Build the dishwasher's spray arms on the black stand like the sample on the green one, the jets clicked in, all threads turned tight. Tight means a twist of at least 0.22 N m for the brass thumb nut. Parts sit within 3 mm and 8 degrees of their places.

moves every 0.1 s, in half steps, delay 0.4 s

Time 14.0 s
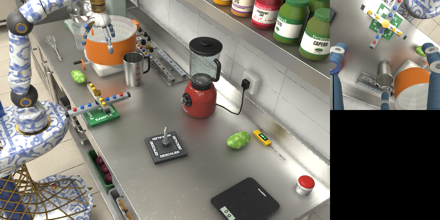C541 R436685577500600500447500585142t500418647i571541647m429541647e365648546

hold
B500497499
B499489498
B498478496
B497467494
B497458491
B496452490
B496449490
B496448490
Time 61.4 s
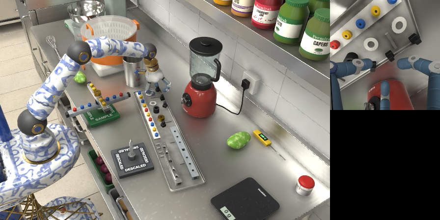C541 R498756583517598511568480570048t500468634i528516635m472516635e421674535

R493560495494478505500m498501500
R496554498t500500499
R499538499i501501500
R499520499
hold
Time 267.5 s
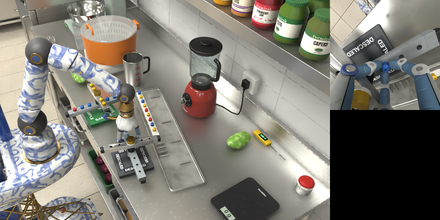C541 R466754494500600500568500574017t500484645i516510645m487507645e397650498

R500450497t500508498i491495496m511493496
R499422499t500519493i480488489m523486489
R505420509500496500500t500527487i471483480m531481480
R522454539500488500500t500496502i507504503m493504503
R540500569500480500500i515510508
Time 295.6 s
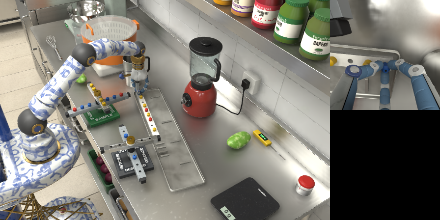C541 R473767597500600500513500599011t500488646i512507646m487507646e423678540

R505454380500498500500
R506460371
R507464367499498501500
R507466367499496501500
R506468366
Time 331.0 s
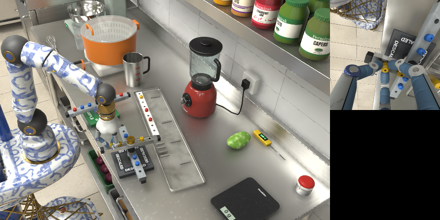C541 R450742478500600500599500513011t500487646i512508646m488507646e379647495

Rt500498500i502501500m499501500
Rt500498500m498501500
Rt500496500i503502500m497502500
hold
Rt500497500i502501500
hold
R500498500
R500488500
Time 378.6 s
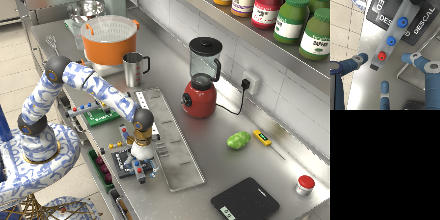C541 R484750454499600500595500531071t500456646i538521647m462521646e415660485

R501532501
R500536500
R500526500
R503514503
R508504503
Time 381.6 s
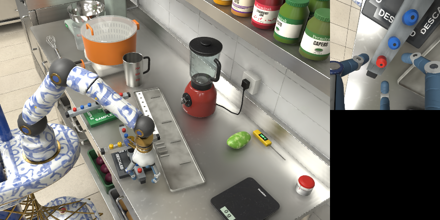C541 R485758453500600500594500533070t500457646i538521647m462521646e418662484

R483418534t500503500i497498500m502499500
R471416555500502500500t500503501i499499501m502499501
R464426570t500509498i489494497m511494497
R459444583t500499501i502501501m499501501
R456462585501502501500t500498501i503502501
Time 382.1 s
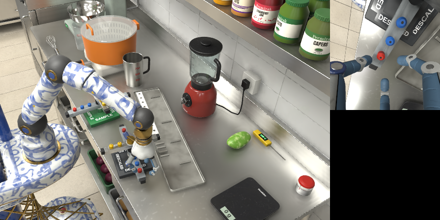C541 R484747456501600500595499532045t500468645i526515644m474515644e415659486

R462486577501504501500
R470504562
R478510544
R484508530
R492504515
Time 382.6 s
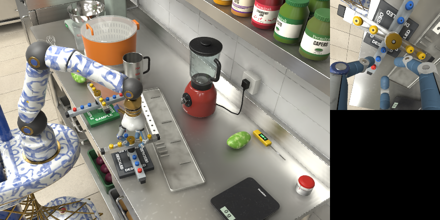C541 R474732475501600500595499531045t500468646i526515646m474515646e399651493

hold
hold
hold
R499514499t500503500i498499500m501499500
R497530500t500504499i495497499m504498499
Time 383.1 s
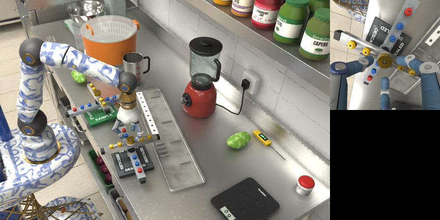C541 R470734484500600500595500530049t500467647i528516646m472516646e393649496

R499532499t500513496i484491494m515491495
R500524500t500502500i498499500m501499500
R500516500t500498501i503502501
R500510500t500494502i508504503m493504503
R500504500i504502502
Ri501501501m499501501
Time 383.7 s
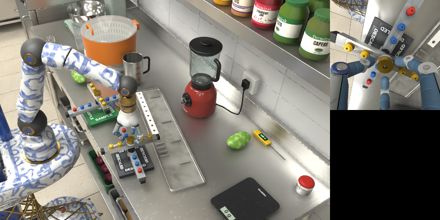C541 R470739484500600500595500530039t500472646i523513645m476514645e394649496

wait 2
Rt500505500i495497500m505498500
hold
Ri495497500m505497500
Rt500505500i495497500m505497500
Rt500505500i495497500m504497500
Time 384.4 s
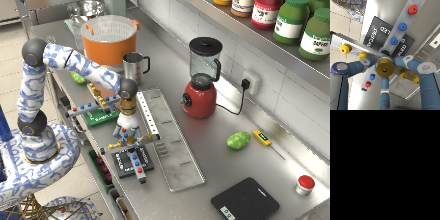C541 R470741484500600500595500530044t500470646i526515647m474515647e395650496

Ri495497500m505497500
Rt500501499i498499499m502499499
Rt500510495i486492493m514492493
Rt500520490i475486484m525486484
Rt500526486i469482477m531482478
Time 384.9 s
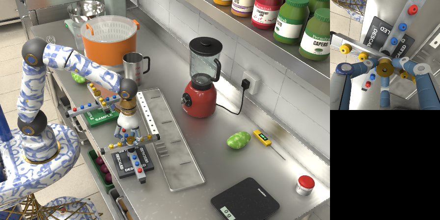C541 R470741484500600500595500530030t500477647i519511647m480512647e395650496

R500500500500506500500t500525487i470482478
R500498500500516500500
R500498500500522500500i470483479
R500498500500524500500m529482480
R500498500500524500500
R500498500500524500500i468486479m527480480
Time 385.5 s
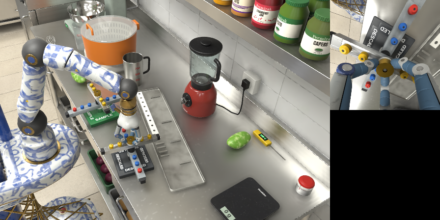C541 R470741484500600500596500529026t500478646i518510646m482510646e395650496

R499498501500524500500
R499498501499524499500i466488478m525479480
R500498500499526499500
R500498500500526500500i465490479m524476480
R501498501500522500500
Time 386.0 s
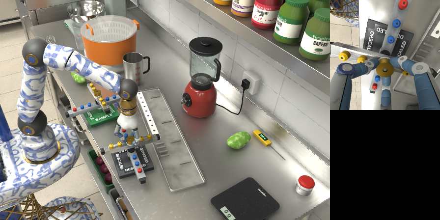C541 R470741484500600500600500509025t500479646i520507646m484513646e395650496

R500498500500516500500i465492478m523475480
R500498500500510500500
R500498500500508500500i464493479m523474480
R500498500500510500500
R500498500500510500500i464494478m523473479
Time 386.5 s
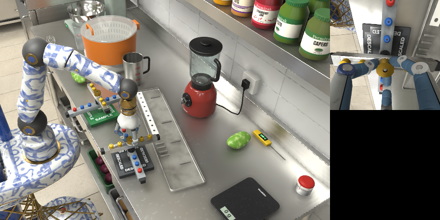C541 R470741484500600500599500488025t500479646i520506646m485514646e395650496

R500498500500510500500
R500498500500510500500t501523488i463495478m523472479
R500498500500510500500
R500498500500510500500
R500498500500510500500
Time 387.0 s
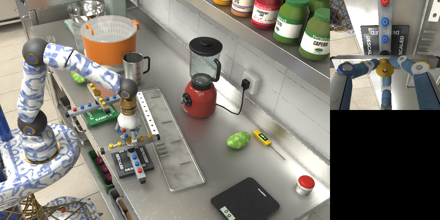C541 R470741484500600500598500480025t500479646i520506646m485513646e395650496

R500498500500510500500t501523488i463496478m523471479
R500498500500510500500
R499498499500510500500
R499498499500510500500
R499498499500510500500
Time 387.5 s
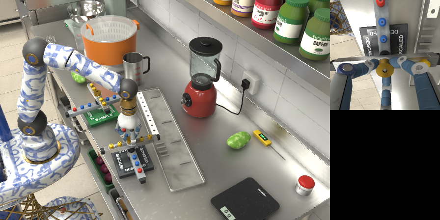C541 R470741484500600500596500473025t500479646i519507646m484513646e395650497

R499498499500510500500
R499498499500510500500t501523488i464496479m524472478
R499498499500514500500
R499498499500520500500
R499498499500524500500
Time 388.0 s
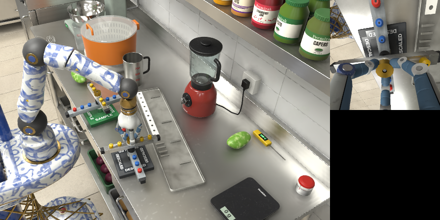C541 R470741484500600500594500467025t500479646i518508646m482512646e395650497

R499498499500526500500t501523488i464497479m524471478
R499498499500528500500
R499498499501528499500
R500500500500496500500
Rt501522488i463499479m523469477
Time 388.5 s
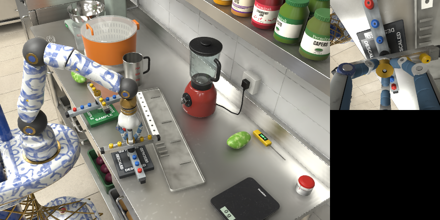C541 R470741484500600500589500455025t500479646i518508646m482512646e395650497

hold
Rt501522488i467496480
hold
R500500500500500500500
hold
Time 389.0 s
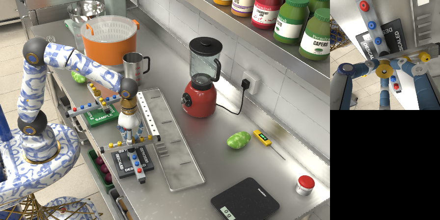C541 R470741484500600499586500450025t500480645i515510646m479511647e396650497

Rt501522488m528473476
hold
R500500500500500500500
Ri469496481
hold
hold
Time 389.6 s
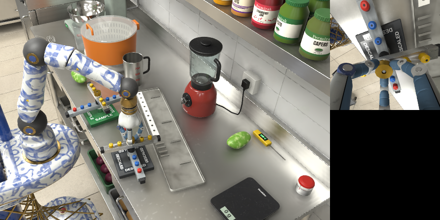C541 R470741485500600499587500451025t500480645i514510646m479510647e396650497

hold
Rt500511495i484495492m517487491
Rt500499500i499500500m501500500
Ri501501500m499500500
Rt500499500i501502500m499500500
Rt500499500m498500500
Rt500498500i501502500m498500500
Rt500490500i510506500m493504499
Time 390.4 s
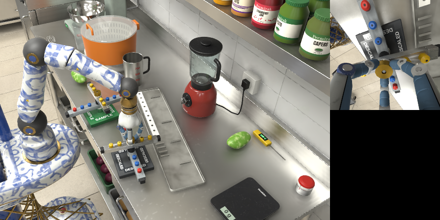C541 R470741485500600499587499451026t500479646i515510646m478512647e396650497

Rt500484500i516509500m490507499
Rt500481500i519510500m487509499
Rm490507500
Rt500494501i512507501
Ri510507501
Ri509507501
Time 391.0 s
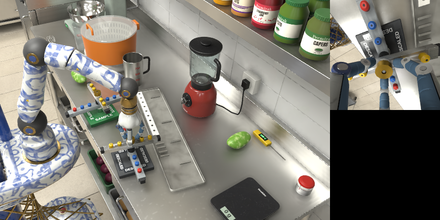C541 R470741485500600499587500451045t500469646i524515646m472515647e396650497

hold
R500486497500504500500i503505500
R500464497
R522460510500492500500i498500500
R563480535501470501500i496497500
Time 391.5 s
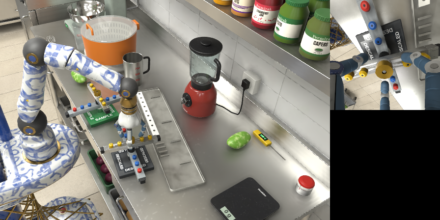C541 R470741485500600499587500451072t500456647i540521647m462522647e396650497

R587506546501460501500
R580520544501464501500i497497500
R558518532501472499500
R541514522501480499500
R525510513500488497500
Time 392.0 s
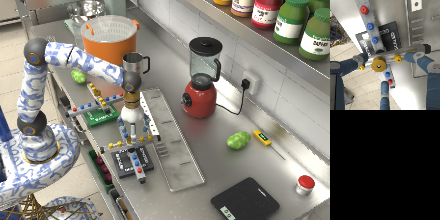C541 R476735487500600499590500457074t500456647i541525647m462522647e399651498

R511504506
hold
hold
hold
R500518500500498500500
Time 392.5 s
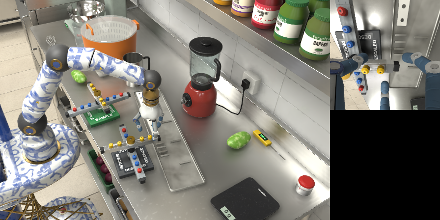C541 R490739494499600500598501479072t500456647i539522647m462522647e412657499

R500534500
R500536500
R499526499
R497514503
R497504508
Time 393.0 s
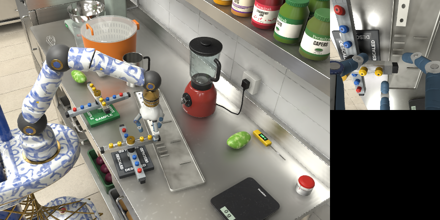C541 R491741495500600500598500480072t500456647i539522647m462522647e413657500

R497500511
R495498510
R497500508
R497500508
R498500507
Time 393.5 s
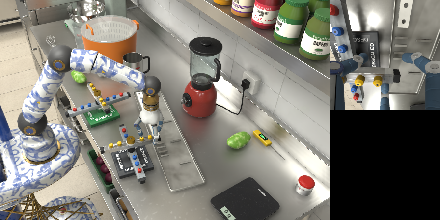C541 R490746496500600500598500480072t500456647i539522647m462522647e414658500

Rm503498500
hold
Rm505497500
hold
R498500504m506497500
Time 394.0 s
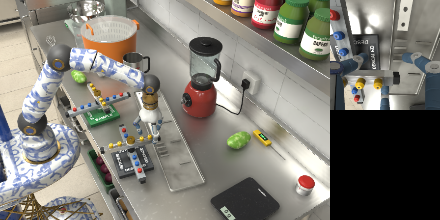C541 R490746497500600500598500480074t500456647i539522647m459524647e413657500

R497500505m506497499
Rm507496499
hold
Rm508495499
hold
Rm509495499
R502500493m509494499
R505498485m510494499
R505498488
R503500495m506496499
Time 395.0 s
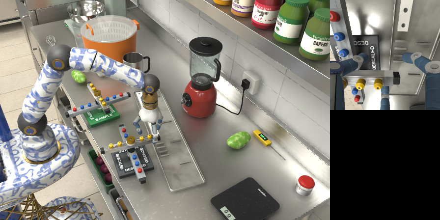C541 R489746498500600500598500480074t500456647i539522647m459524647e413657501

hold
Rm503498499
R500494500m502499499
R500474500m501499499
R500454500m500500499
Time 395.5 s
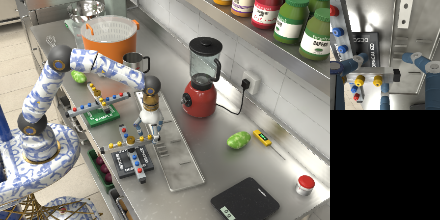C541 R490746496500600500598500480069t500456647i539522647m466520646e414658500

R500460500m499500500
R503482497m496502501
Rm496503501
R501500499
hold
hold
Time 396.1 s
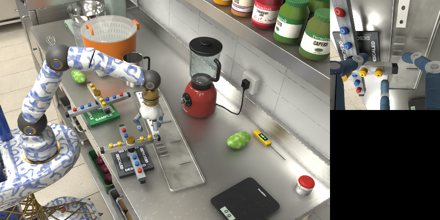C541 R490739495500600500598500480068t500456647i539522647m466519645e412657500

R500518497
R500534494
R502536496
R501526499
R498514504
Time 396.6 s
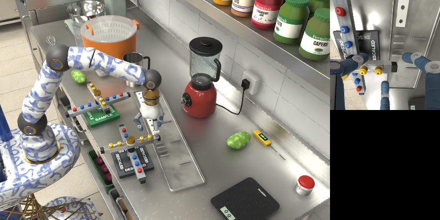C541 R491739495500600500598500480071t500456647i539522647m462522646e412657500

R495506507
R497500508
R497498508
R497498508
R497500508
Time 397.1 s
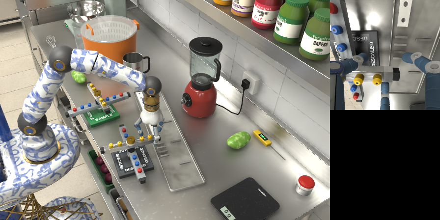C541 R491746495500600500598500480071t500456647i539522647m462522646e414658500

R498500507
Rm501499500
hold
hold
R499500501m503498500
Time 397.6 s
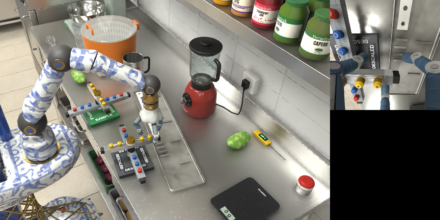C541 R490746497500600500598500480073t500456647i539522647m461523647e414658500

R498500504
hold
R498500504m504497500
hold
Rm505497500
R499500501501500501500m506496500
Rm506496499
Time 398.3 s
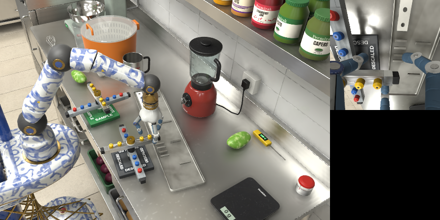C541 R490746498500600500598500480074t500456647i539522647m460523647e413657501

Rm507495499
R500500503
R498500504m507495499
hold
R498500504m508495499
hold
Rm508494499
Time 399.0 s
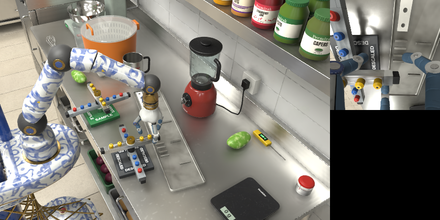C541 R490746498500600500598500480073t500456647i539522647m460523647e414658501

hold
R499500501m509494499
R503500492m509494498
R507500481m509493498
R507500483m508494498
hold
Rm502499500
Rm501500500
